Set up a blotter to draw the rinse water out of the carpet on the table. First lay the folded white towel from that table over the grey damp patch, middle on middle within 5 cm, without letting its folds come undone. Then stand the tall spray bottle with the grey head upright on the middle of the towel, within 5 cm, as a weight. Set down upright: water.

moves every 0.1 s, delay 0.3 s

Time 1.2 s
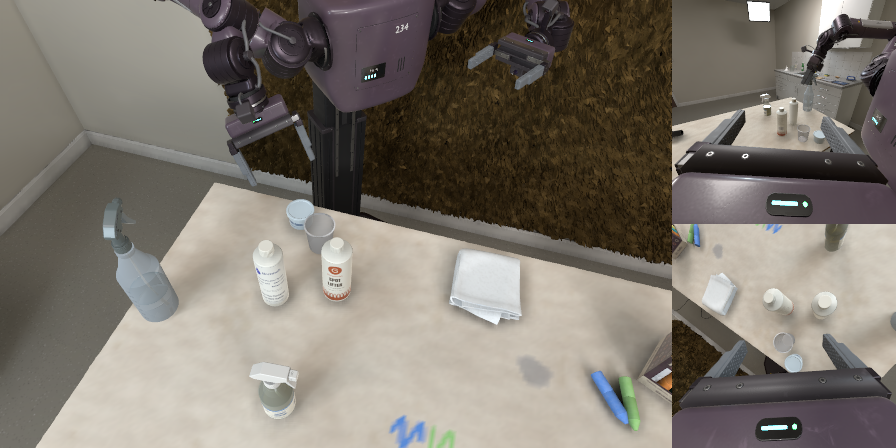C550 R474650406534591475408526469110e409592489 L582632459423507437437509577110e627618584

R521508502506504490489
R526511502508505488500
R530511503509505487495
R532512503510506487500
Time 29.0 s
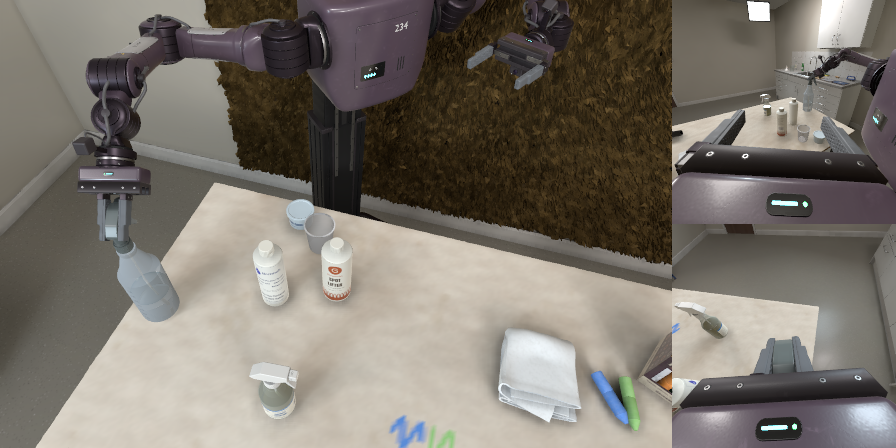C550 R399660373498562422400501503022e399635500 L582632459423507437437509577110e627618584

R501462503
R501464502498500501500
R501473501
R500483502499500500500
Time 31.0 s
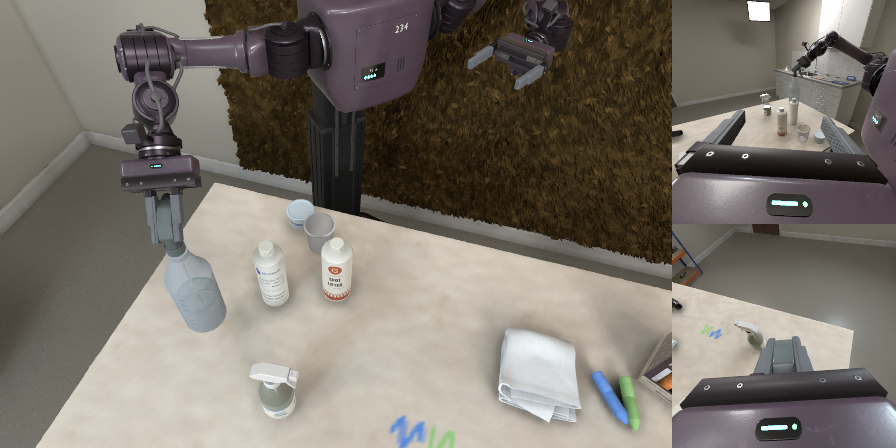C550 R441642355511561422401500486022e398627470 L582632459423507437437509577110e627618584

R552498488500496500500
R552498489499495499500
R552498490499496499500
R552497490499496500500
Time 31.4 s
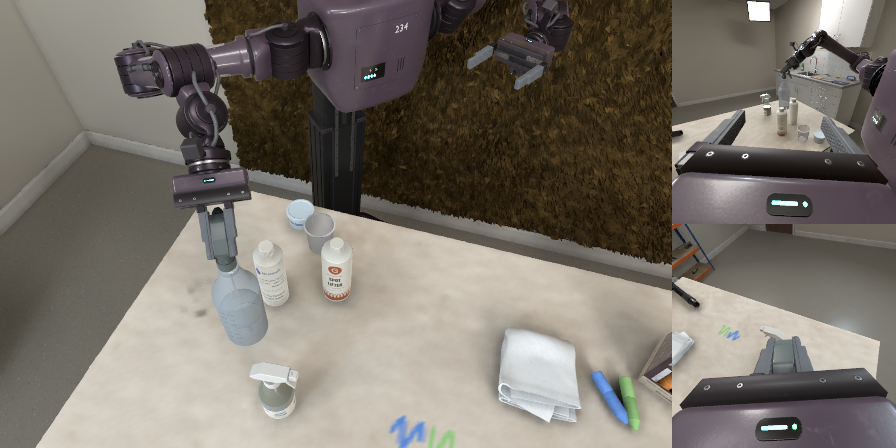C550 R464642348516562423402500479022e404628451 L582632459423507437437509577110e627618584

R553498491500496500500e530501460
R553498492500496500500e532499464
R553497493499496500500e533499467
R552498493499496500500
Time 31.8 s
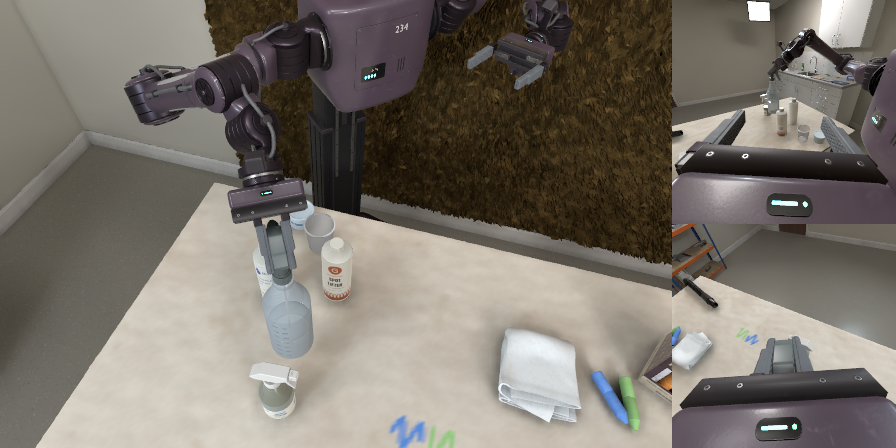C550 R485643343521562424404500474022e415630434 L582632459423507437437509577110e627617584

R552498494500496499500
R552498494500496499500
R552498494500496500500
R552498495499497500500
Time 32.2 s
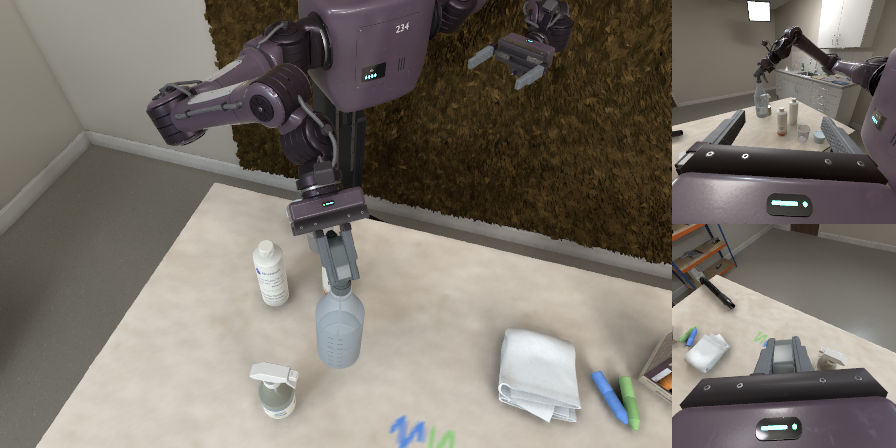C550 R511643338526562426406500467022e430630420 L582632459423507437437509577110e627617584

R552498496499497500500
R553497497500496500500
R552498497500496500500
R552498497499497499500
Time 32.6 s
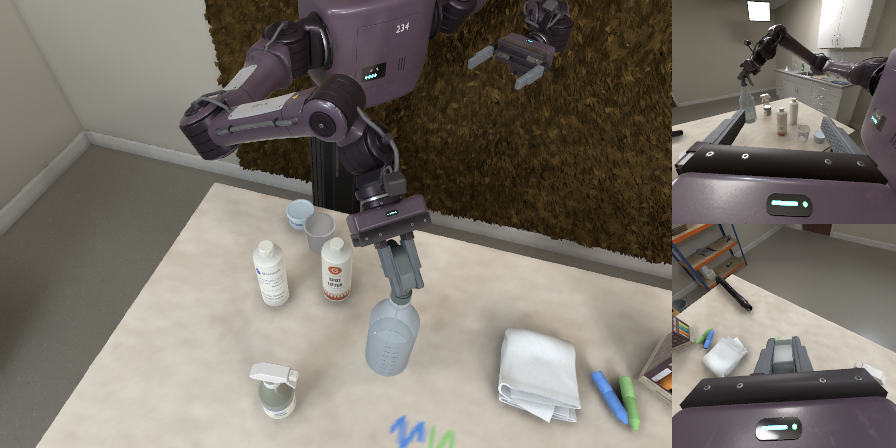C550 R535643334529562427407500462022e448628411 L582632459423507437437509577110e626617584

R551498497499497499500
R551498498500496499500
R551498499500496500500
R552498499500497500500
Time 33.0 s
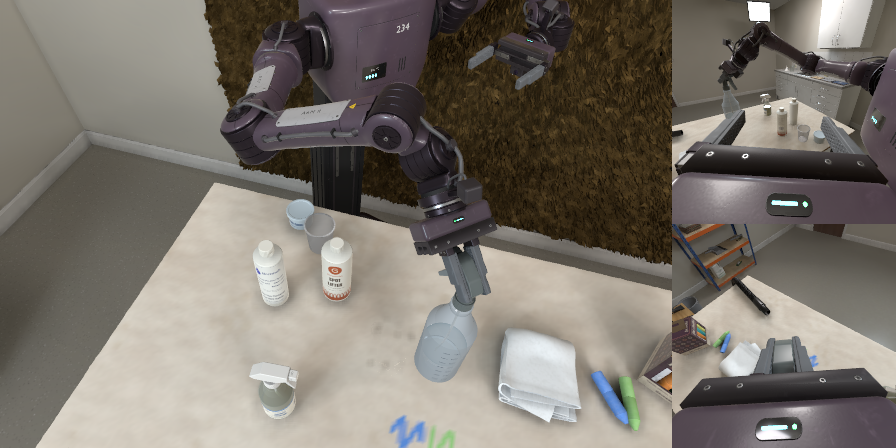C550 R559643332533562429409500458022e467626408 L582632459423507437437509577110e626617585

R552497500499497499500
R551498501499496499500
R547497501500496499500
R543497501500497500500
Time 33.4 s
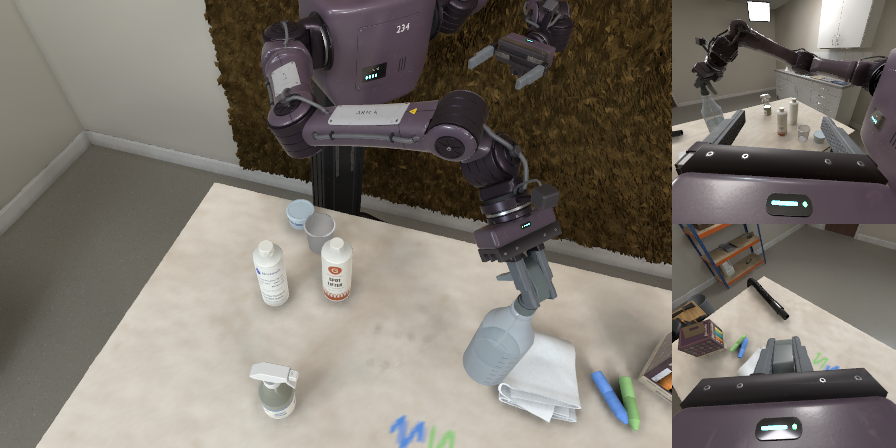C550 R580644331536562430411500454022e488623410 L582632459423507437437509577110e626617585

R534504502499498500500
R522517503
R509521501500499499500e517511508
R500517500e506511501
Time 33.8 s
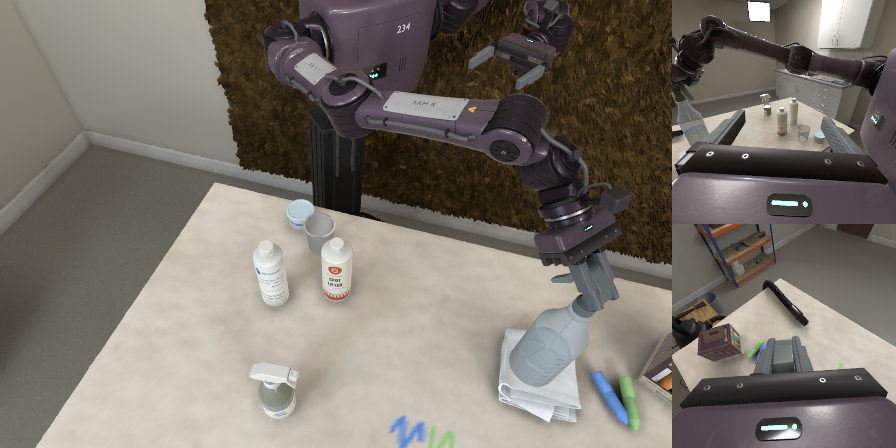C550 R600645330540562432414500450022e510618419 L583632459423507437437509577110e626617585

R496512501e502508499
R496508502e502506499
R497504504e502505501
Re504502502
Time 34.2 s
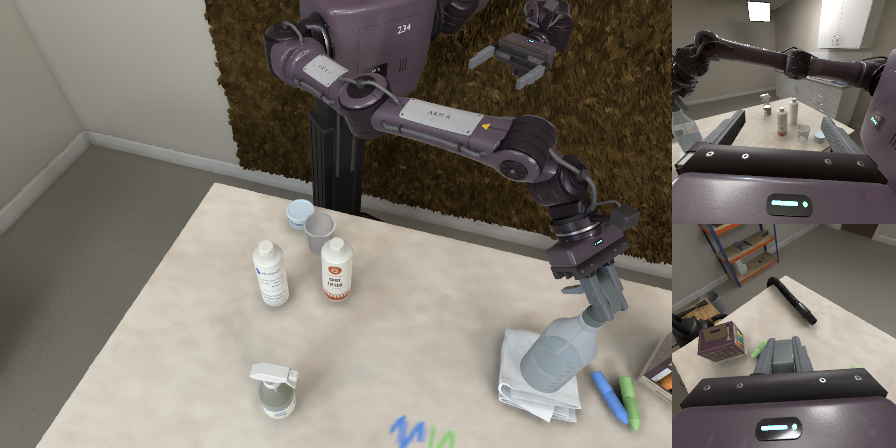C550 R603654330541561432414501449022e512623420 L582632459423507437437509577110e626618585

R497500502 Le504500496
hold
hold
R497500502500500500500
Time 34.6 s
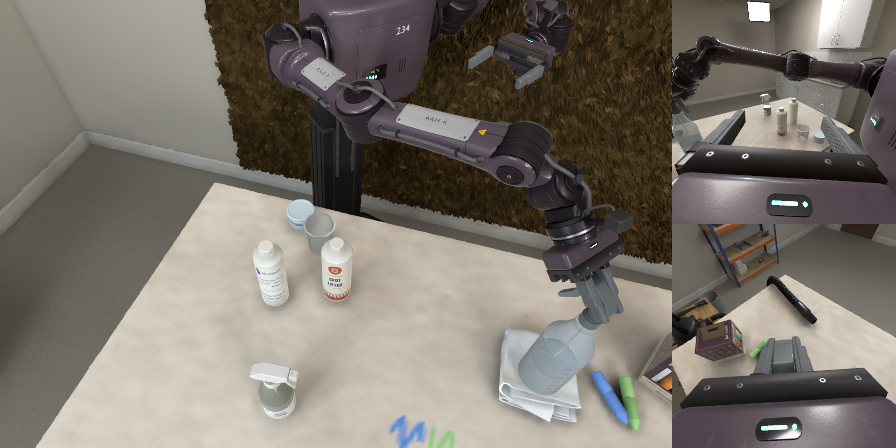C550 R604654330541561432414500449022e512624419 L583632460423507437437509577110e626618585

hold
hold
R497500502500500500540
R497500501500500500540
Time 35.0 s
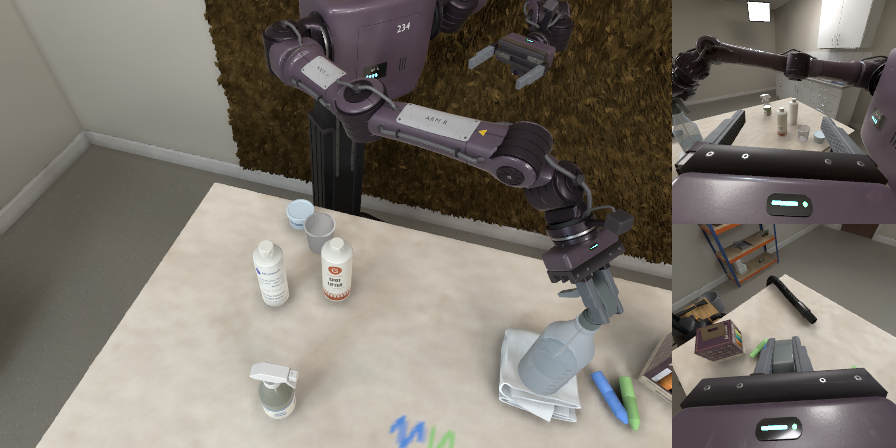C550 R604655330541561432414500449022e512624419 L582632459423507437437509577110e626617585

R497500501500500500540
R497500502500500500540
R497499502500500500540
R497499501500500500540
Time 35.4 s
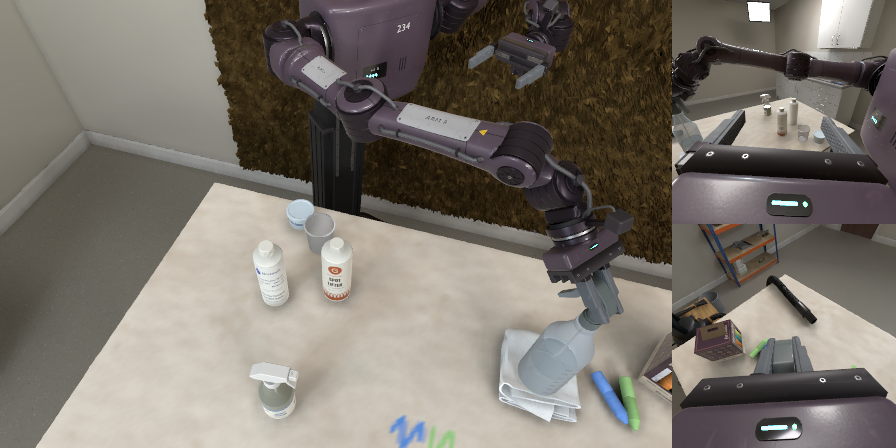C550 R604655330540561432414500449038e512624419 L582632459423507437437509577110e626618585

hold
hold
hold
hold
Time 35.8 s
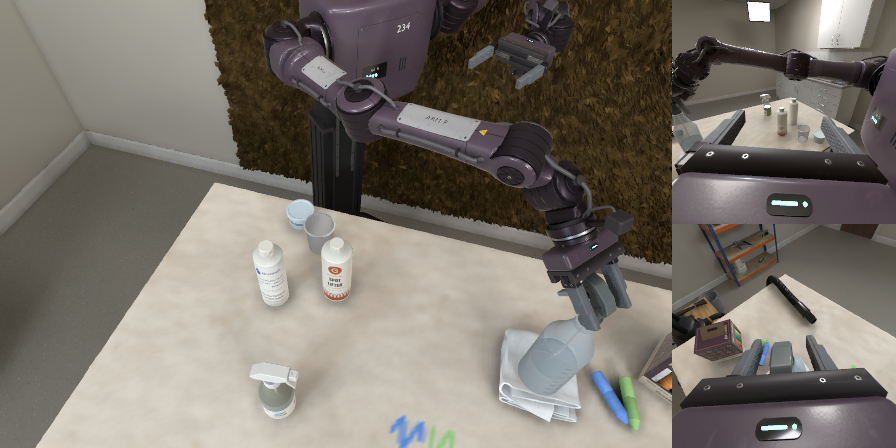C550 R604655330540561432414500449071e512624419 L582632459423507437437509577110e626618585

hold
hold
hold
hold
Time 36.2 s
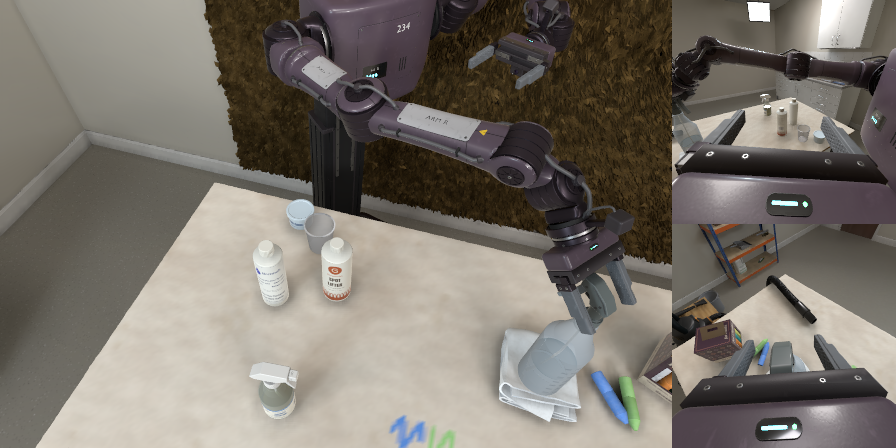C550 R604655330540561432414500449085e512624419 L582632459423507437437509577110e626618585

hold
hold
R495500502
R494500502
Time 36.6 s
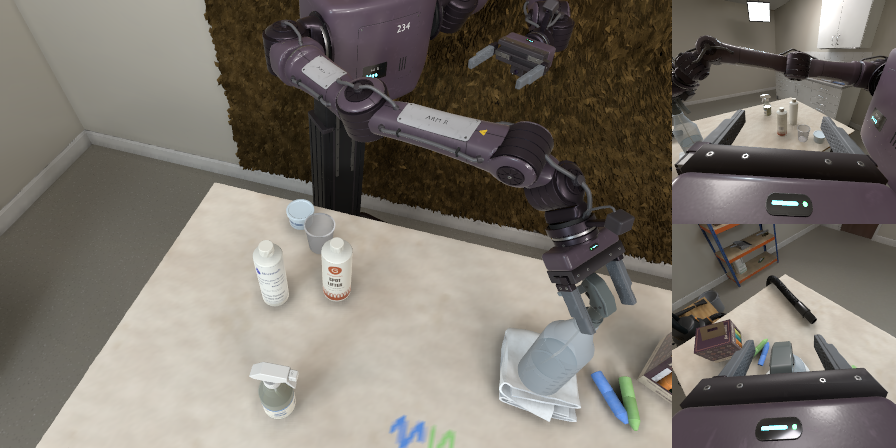C550 R604655330540561432414500449085e512624419 L582632459423507437437509577110e626618585

hold
R497499502
hold
hold
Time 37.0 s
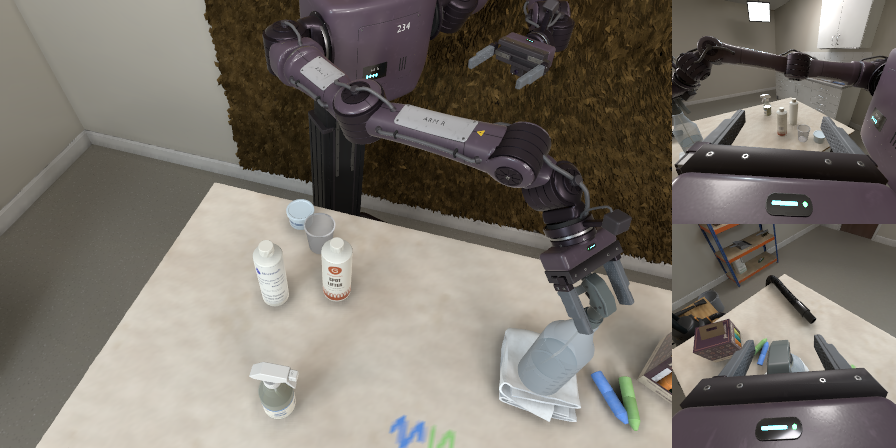C550 R603655330540561432414500449085e510624418 L582632459423507437437509577110e626618585

R496496505
R493492509500500500506
R488486515
R485481521500500500512
